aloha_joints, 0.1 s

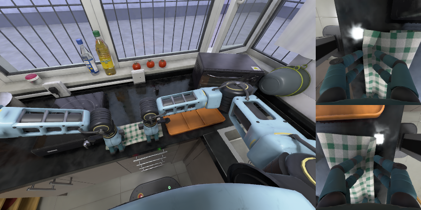R joints 77 29 -95 114 -106 84 87, 365 -43 24, 1 0 -100, -100 0 -1, 23, tips 19 -20 131, 19 19 131, -19 19 131, -19 -19 131. L joints 105 38 -125 124 -95 62 85, 357 122 22, 0 0 -100, 100 1 0, 24, tips 19 21 131, 19 -19 131, -19 -19 131, -19 19 131. Torso joints 675. Base. Head -14 50. Camera 128 -18 551, 62 -16 -77, -24 -97 0
[1.830, 0.660, -2.181, 2.168, -1.658, 1.085, 1.480, 0.21, 0.019, 0.021, 0.131, 0.019, -0.019, 0.131, -0.019, -0.019, 0.131, -0.019, 0.019, 0.131, 1.336, 0.504, -1.658, 1.993, -1.849, 1.470, 1.515, 0.21, 0.019, -0.020, 0.131, 0.019, 0.019, 0.131, -0.019, 0.019, 0.131, -0.019, -0.019, 0.131, 0.675, 0.000, 0.000, 0.000, -0.245, 0.872]

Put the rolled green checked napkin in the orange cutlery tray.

[1.830, 0.660, -2.181, 2.168, -1.658, 1.085, 1.480, 0.23, 0.019, 0.021, 0.131, 0.019, -0.022, 0.131, -0.019, -0.022, 0.131, -0.019, 0.022, 0.131, 1.336, 0.504, -1.658, 1.993, -1.850, 1.470, 1.515, 0.24, 0.019, -0.022, 0.131, 0.019, 0.022, 0.131, -0.019, 0.022, 0.131, -0.019, -0.022, 0.131, 0.675, 0.000, 0.000, 0.000, -0.247, 0.873]
